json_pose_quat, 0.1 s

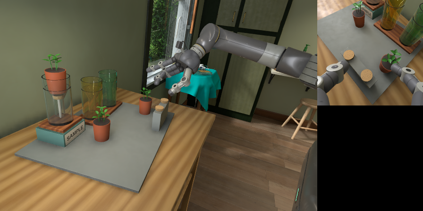R 651 -204 157, 25 66 -70, 94 -35 1, 87, tips 0 -56 176, 30 123 159, 0 54 178, -30 122 159. Camera 211 411 413, 55 -73 -42, -77 -64 10
{"arm": {"position": [0.651, -0.204, 0.157], "rotation": [0.215, -0.757, -0.529, -0.319], "gripper": 0.087, "thumb": [0.000, -0.056, 0.176], "index": [0.030, 0.123, 0.159], "middle": [0.000, 0.054, 0.178], "ring": [-0.030, 0.122, 0.159]}}

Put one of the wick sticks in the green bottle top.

{"arm": {"position": [0.643, -0.209, 0.151], "rotation": [0.218, -0.756, -0.530, -0.315], "index": [0.030, 0.125, 0.156], "ring": [-0.030, 0.125, 0.156]}}
